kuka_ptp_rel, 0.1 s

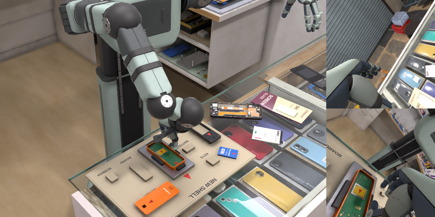R joints 114 -3 -1 68 -57 -80 -120, 460 -128 49, -2 4 -100, -99 11 3, 20, tips 14 17 91, 14 62 91, 5 37 62, -8 34 55. L joints 162 51 54 110 76 -17 -36, 463 281 317, 0 0 -100, -100 0 0, 81, tips 13 10 103, 18 -89 104, 3 -89 105, -11 -90 102. Torso joints 758. Base. Camera 1192 -572 818, -69 40 -61, 50 87 0

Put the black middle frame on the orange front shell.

R: PTP_REL {A1 1.51, A2 0.17, A3 1.29, A4 2.91, A5 2.12, A6 4.45, A7 4.31}
R: GRIP(32.1)
R: SET_thumb({thumb_x 1.7, thumb_y -1.3, thumb_z 0.4})
R: SET_index({index_x -0.4, index_y 1.3, index_z 1.0})
